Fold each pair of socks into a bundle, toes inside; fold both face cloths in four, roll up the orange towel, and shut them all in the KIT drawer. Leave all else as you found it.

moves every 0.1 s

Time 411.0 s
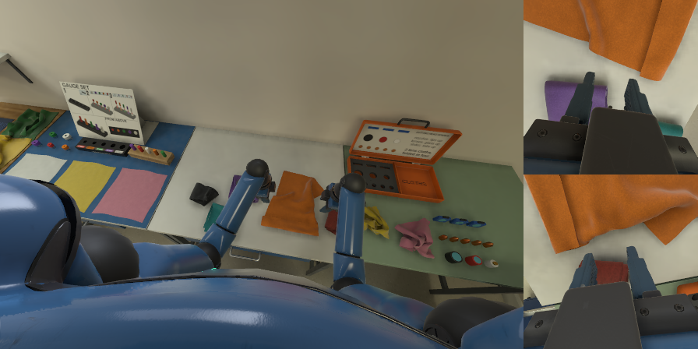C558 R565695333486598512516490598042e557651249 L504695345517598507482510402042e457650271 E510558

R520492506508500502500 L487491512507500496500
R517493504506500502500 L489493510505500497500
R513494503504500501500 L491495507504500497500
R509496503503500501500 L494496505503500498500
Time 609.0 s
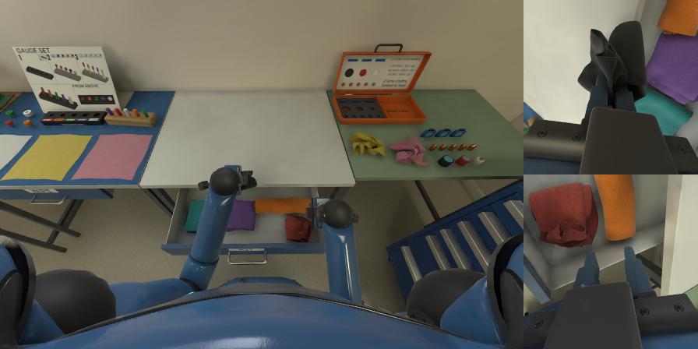C556 R546671323500591542499458591036e555651227 L475655349500583556500556417013e450652255 E500556

R504497502501500500500 L520506484
R503497502502500500500 L521507484
R503498501 L521508483
R503498501501500500500 L521510483
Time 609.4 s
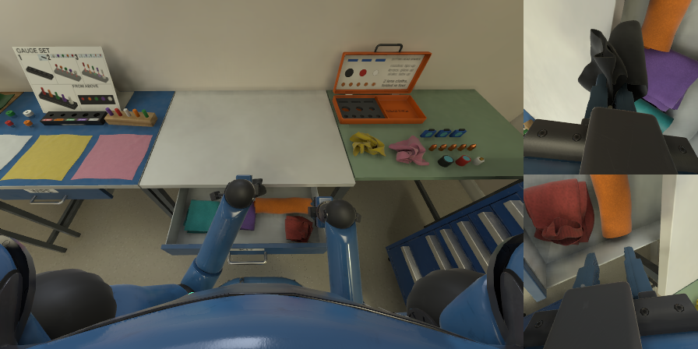C556 R548670324500590544499456590036e554651226 L486659341500583556500556417013e450652251 E500556

R503497501502500500500 L520511483
R503497502 L519512483
R503497502501500500500 L518512484
R503498501501500500500 L517513486
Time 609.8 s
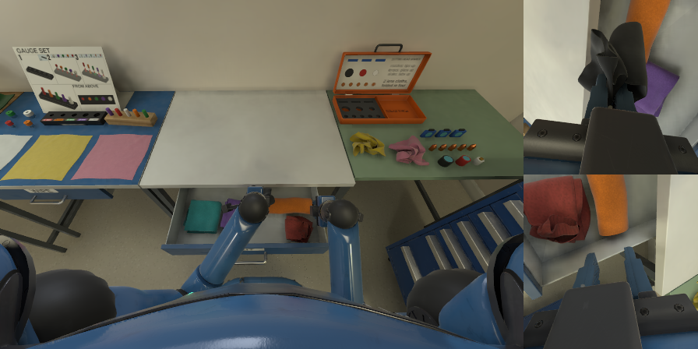C556 R549669325500589545499455589036e554651227 L495664334500583556500556417013e448653248 E500556

R504498501502500500500 L515515487
R504497501 L512516488
R504497501501500500500 L510518489
R504497502 L508519491499500500500
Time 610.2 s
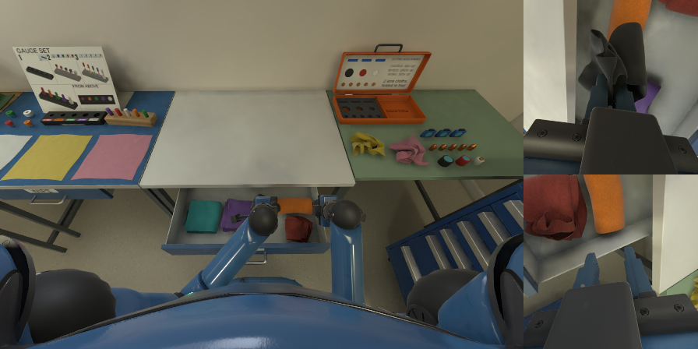C556 R551667325499588547499453588036e553651226 L500672328500583556500556417013e446653245 E500556

R504497501501500500500 L507520493
R504498501 L505518495
R503498501 L503514496
L502510497
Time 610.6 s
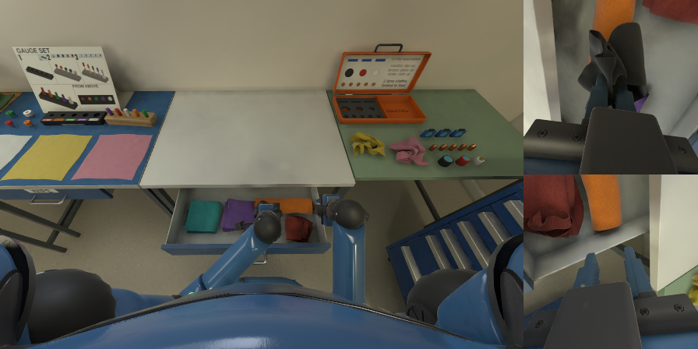C556 R553667326499588548499452588036e553651226 L503679326499584555500555416013e445653244 E500556

R501499500 L501506499
hold
hold
hold
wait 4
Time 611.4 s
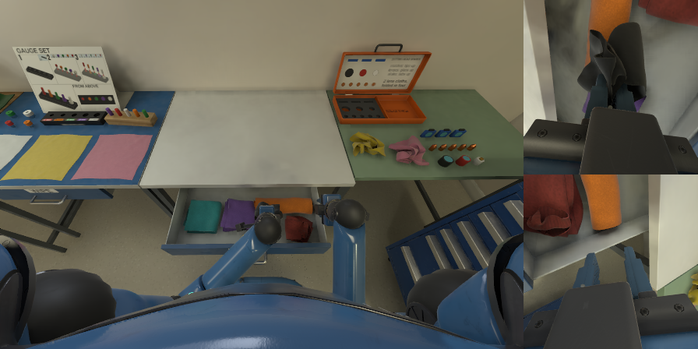C556 R553666326499588548499452588036e553651227 L503681325500584555500555416013e444653243 E500556

L500501500
L501502499499500500500
L501504499
L500506499499500500500
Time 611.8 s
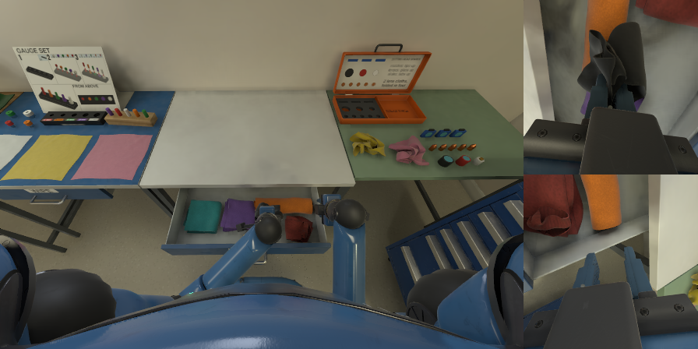C556 R553666326499588548499452588036e553651227 L503683325500584554500554416013e444653243 E500556

L500509499
L500510498499500499500
L501510497498500499500
L501510497498499500500
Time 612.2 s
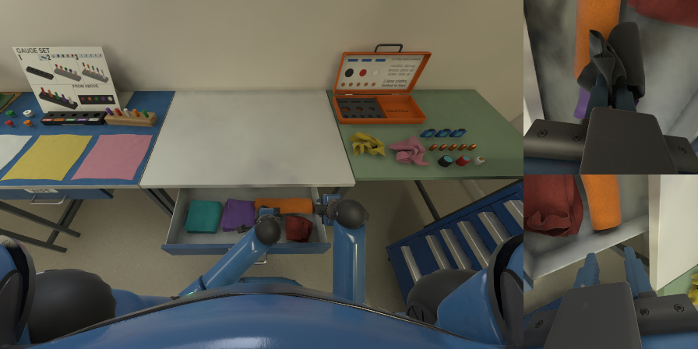C556 R553666326499588548499452588036e553651227 L503687324500586551500551414013e444653243 E500556

L501510497497499500500
L500510497496500500500
L500510496494500500500
L501510494492500500500
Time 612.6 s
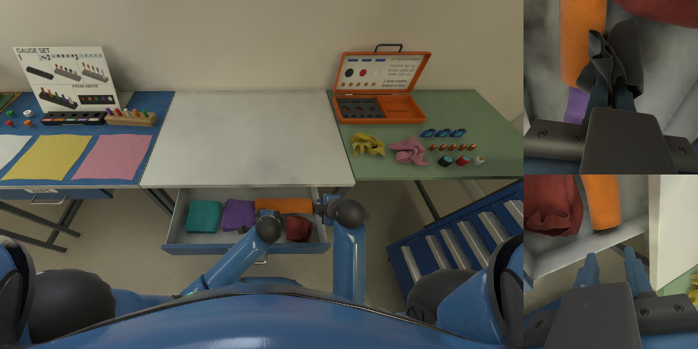C556 R553666326499588548499452588036e553651227 L504692323500590545500545410013e445653244 E500556

L500509494491500500500
L500508494491500500500
L500508494491500500500
L500507495491500500500
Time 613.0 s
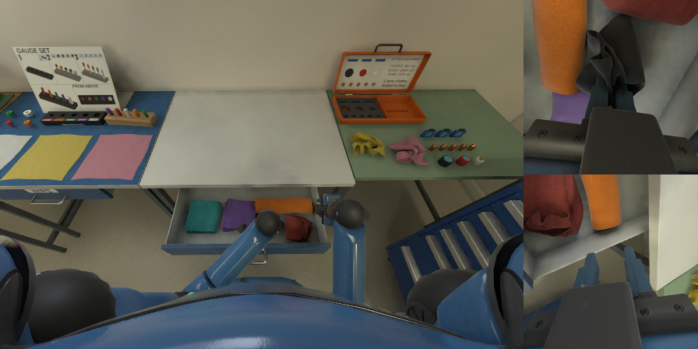C556 R553666326499588548499452588036e553651227 L504696320500595532500532405013e447653246 E500556

L501506495491500500500
L500506494491500500500
L500505494491500500500
L500505495491500500500
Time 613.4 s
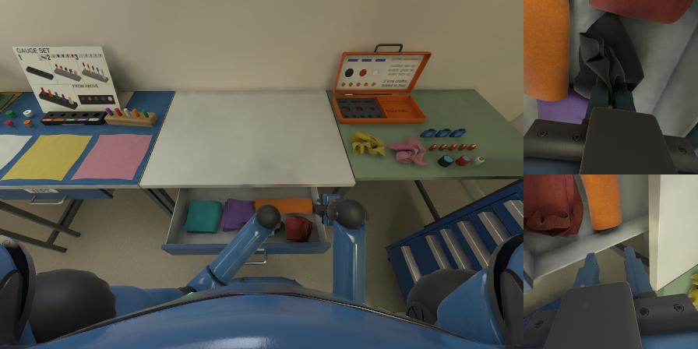C556 R553666326499588548499452588036e553651227 L504699317500598518500518402012e449653249 E500556

L500505495493500500500
L500504495494500500500
L500502496496500500500
L500501498498500500500
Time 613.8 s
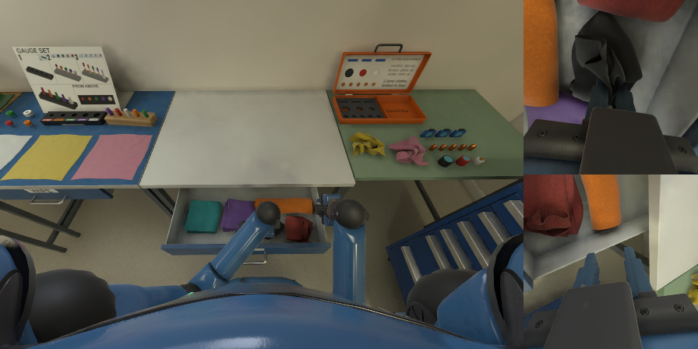C556 R553666326499588548499452588036e553651227 L504700316500599511500511401012e451652250 E500556

hold
L500500500499500500500
hold
hold
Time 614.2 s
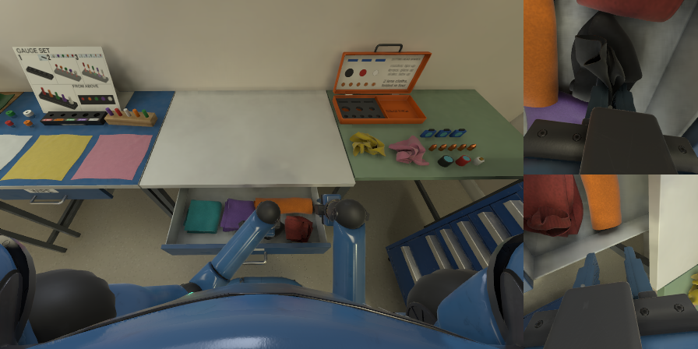C556 R553666326499588548499452588036e553651227 L504700316500599510500510401012e451652251 E500556

L500500498500500500504
L500500497500500500510
L500499497499500500506
L500498497499500500517
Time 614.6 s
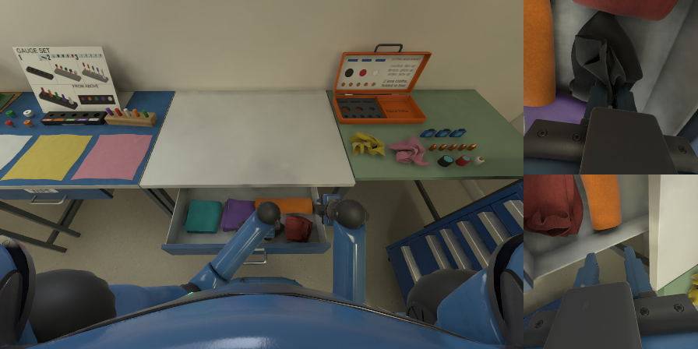C556 R553666326499588548499452588036e553651227 L504700315500600509500509400021e451652250 E500556

L500498496
L500498496499500500514
L500498497
L500499498
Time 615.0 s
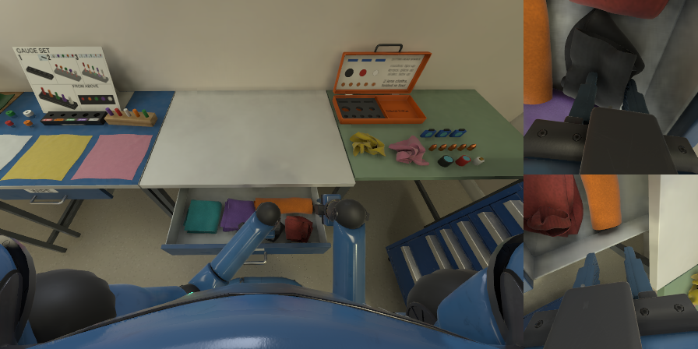C556 R553666326499588548499452588036e553651227 L504699313500600509500509400036e451652250 E500556

L500500498
hold
hold
hold
L500498500
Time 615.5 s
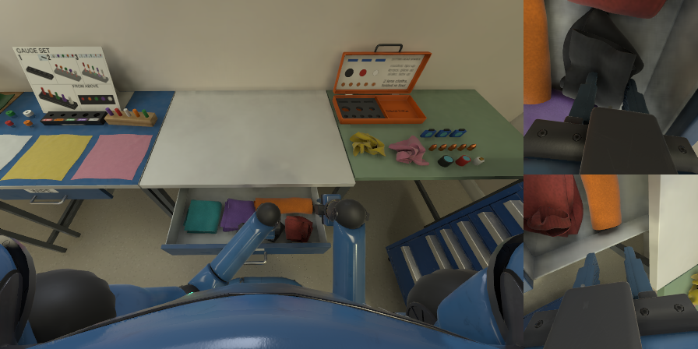C556 R553666326499588548499452588036e553651227 L504699313500600509500509400036e450652250 E500556

L500497499
L501494498499500500500
L501492498
L502489498
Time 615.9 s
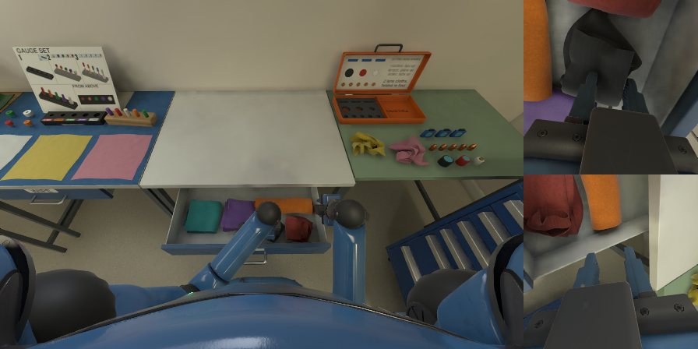C556 R553666326499588548499452588036e553651227 L504697312500600508500508400036e451652250 E500556

L502487498
L503486499
L503486500501500500500
L501486500503500500500
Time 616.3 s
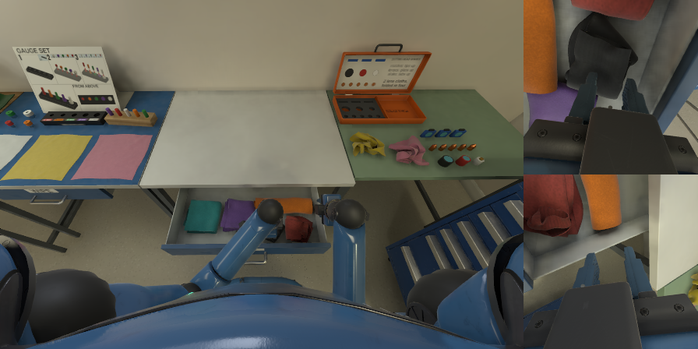C556 R553666326499588548499452588036e553651227 L505691312500600509500509400036e452652251 E500556

L499486500505500500500
L497486500506500500500
L496485500506500500500
L496486501507500500500
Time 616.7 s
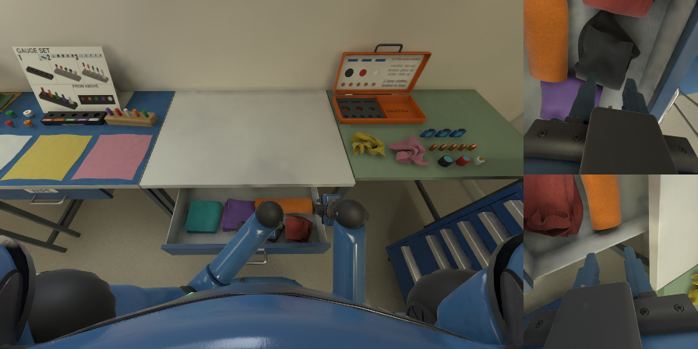C556 R553666326499588548499452588036e553651227 L504684312500599517500517401036e450653249 E500556

L496487500507500500503
L494488499506500500500
L493488499506500500505
L492489499506500500500
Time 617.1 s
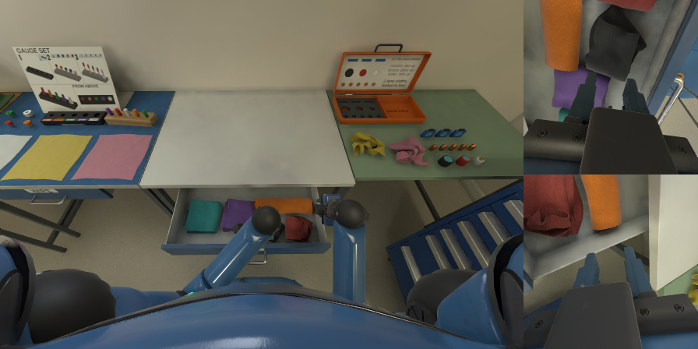C556 R553666326499588548499452588036e553651227 L502679312500596527500527404041e447653246 E500556

L491490498506500500500
L490490497507500500500
L489491497506500500503
L490493497505500500500
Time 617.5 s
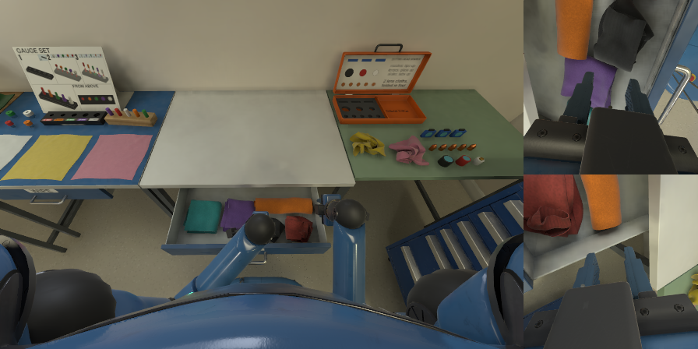C556 R553666326499588548499452588036e553651227 L497674310500593536500536407044e442653242 E500556

L492494498504500500500
L494496498503500500500
L497498499
hold
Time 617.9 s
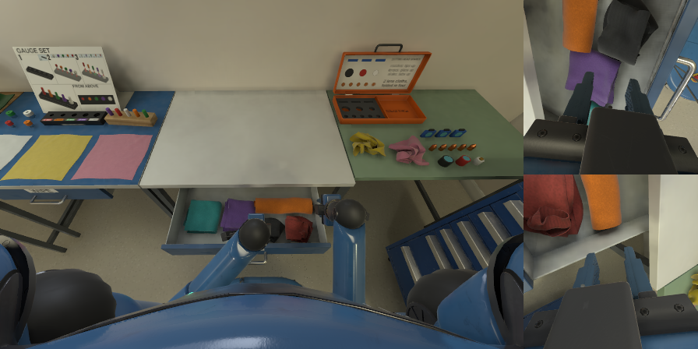C556 R553666326499588548499452588036e553651227 L495673310500592540500540408044e439653239 E500556

hold
L497500497
L494500493499500500495
L490501489498500500500
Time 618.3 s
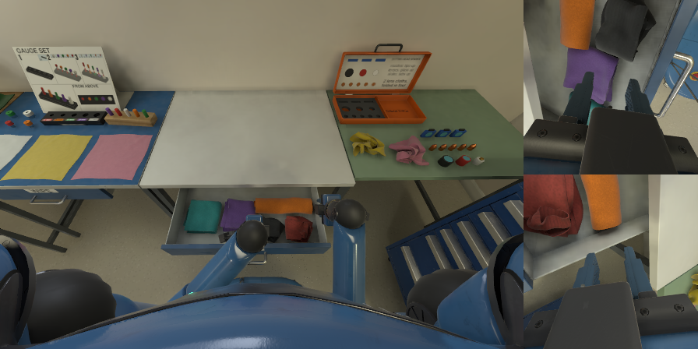C556 R553666326499588548499452588036e553651227 L493672308500592539500539408044e438652238 E500556

L487501487497500500493
L485500485497500500500
L485500485497499501495
L485500485496499501500
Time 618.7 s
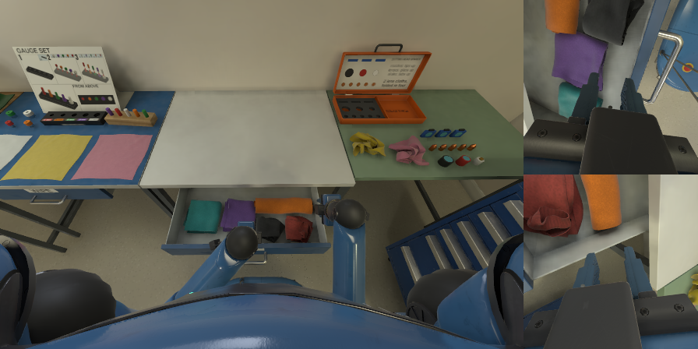C556 R553666326499588548499452588036e553651227 L487673301500594535501535406032e433651233 E500556

L486500485496500500496
L486501485497500500500
L486501486497500500500
L489500489
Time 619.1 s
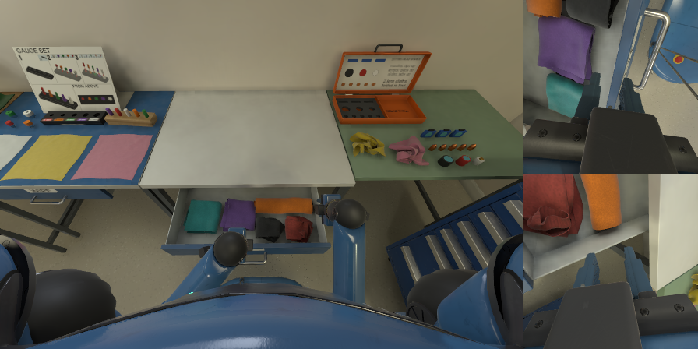C556 R553666326499588548499452588036e553651227 L480673295500595530501530405028e428650228 E500556

L493500492498500500500
L496500496
L499500499500500500497
L500500500500500500497
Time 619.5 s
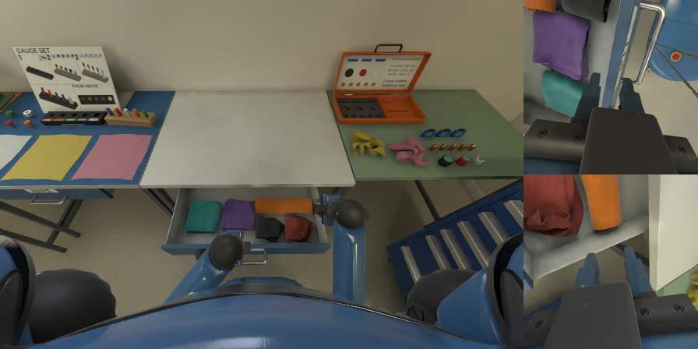C556 R553666326499588548499452588036e553651227 L479673293500596529501529404028e426649225 E500556

hold
hold
hold
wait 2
B496500500
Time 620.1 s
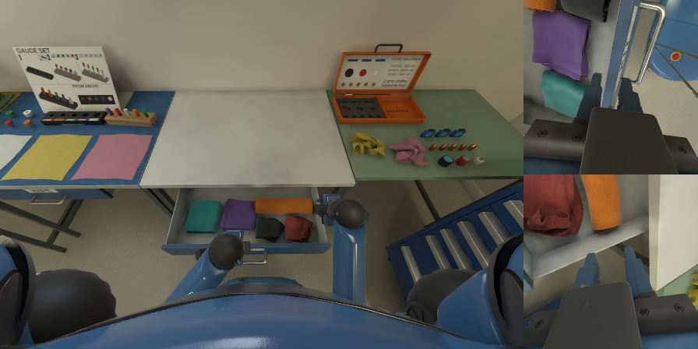C556 R553666326499588548499452588036e553651227 L479673293500596529501529404025e426649226 E500556

B487500500
B477500500
B477501500
B487501500
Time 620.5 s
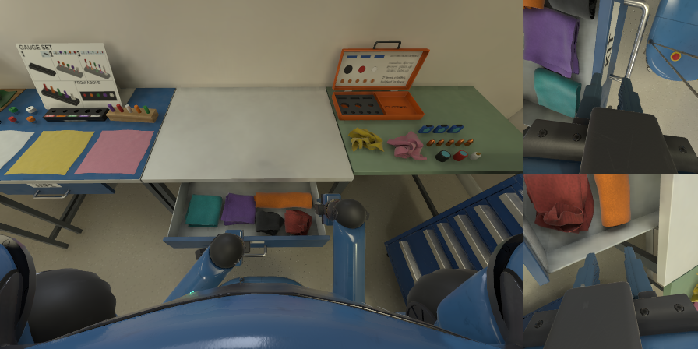C556 R553666326499588548499452588036e553651227 L479673293500596529501529404025e426649226 E500556

L500500501
hold
hold
hold
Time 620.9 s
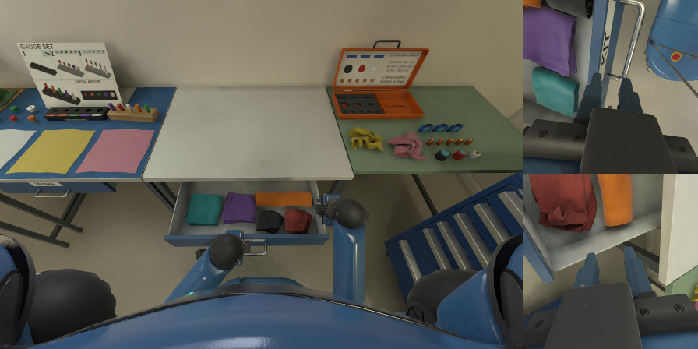C556 R553667325499588548499452588036e553651226 L479673293500596529501529404025e426649225 E500556

R500498496501500500500
hold
hold
hold
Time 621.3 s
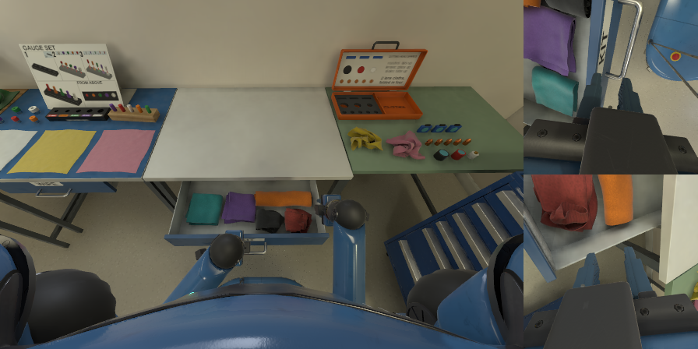C556 R553666326499587549499451587036e553651227 L479673294500596529501529404025e426649226 E500556

hold
L500502499
L499504497
L498509495
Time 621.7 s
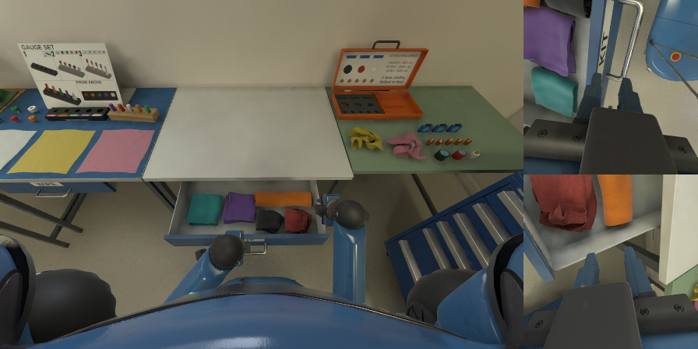C556 R553666326499587548499452587036e553651226 L479674293500596529501529404025e425649225 E500556

L498514494501500500500
L499516495
L498518496501500500500
L499518497
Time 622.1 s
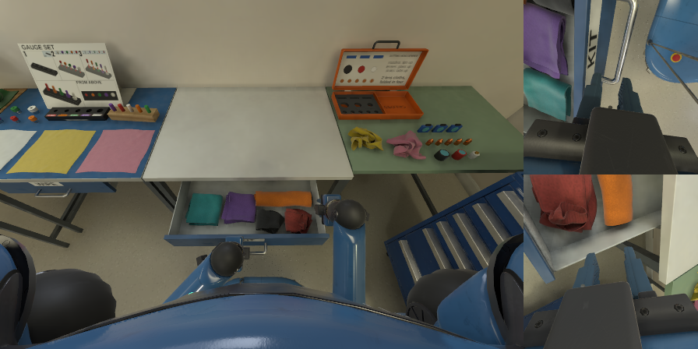C556 R553666326499588548499452587036e553651226 L478681291500595530501530405025e420647222 E500556

L499518498
L500518501
L500519502
L500519502
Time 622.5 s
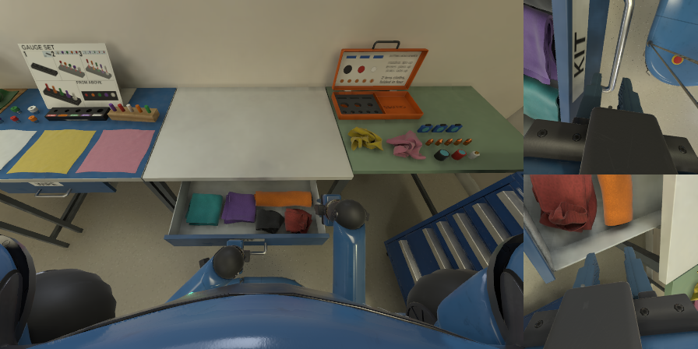C556 R553666326499587548499452587036e553651226 L478688291500595530501530405025e419646221 E500556

L500518503
L500518503
L500518504
L500517505
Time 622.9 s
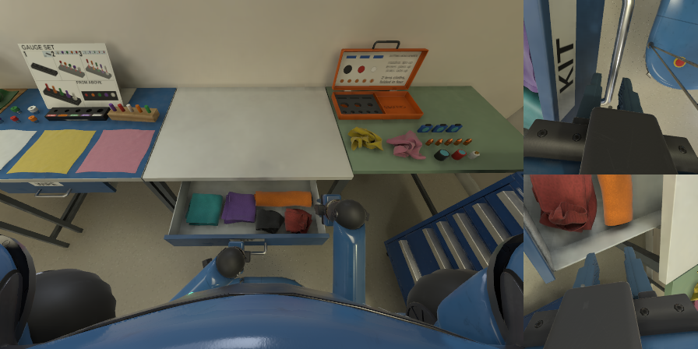C556 R553666326499587548499452587036e553651226 L478697292500595530501530405025e419646220 E500556

L500514505
L500510503501500500500
L500506502
hold
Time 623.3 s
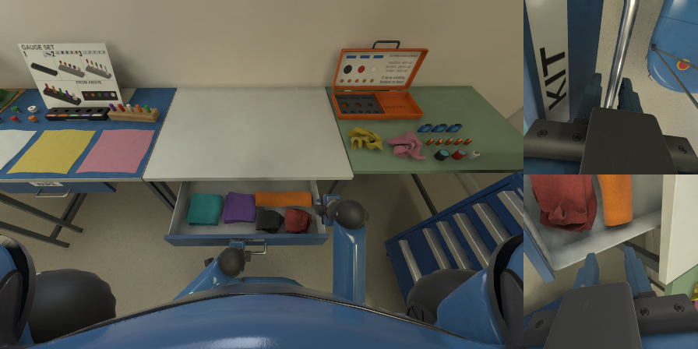C556 R553666326499587548499452587036e553651226 L478703294500595531500531405025e420646220 E500556

hold
hold
L500500500
L500500500500500500495
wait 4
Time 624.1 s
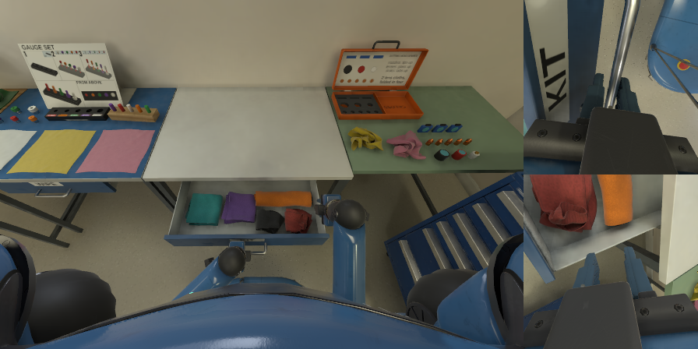C556 R553666326499587548499452587036e553651226 L478703294500595531501531405020e420646220 E500556

hold
L500500500500500500495
hold
L500500500500500500495
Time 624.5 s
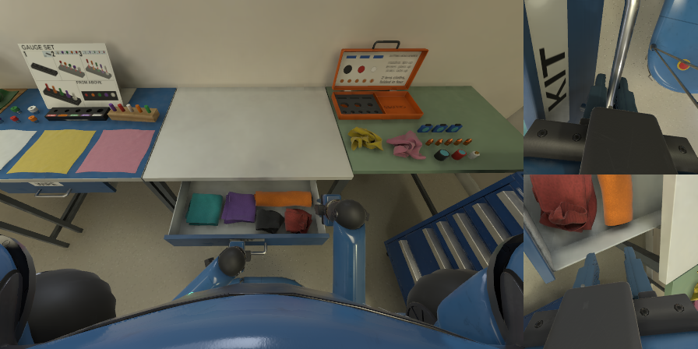C556 R553666326499587548499452587036e553651226 L478703294500595531501531405015e420646220 E500556

hold
L500499500500500500497
hold
L500499500500501500497
L500499500500501500497
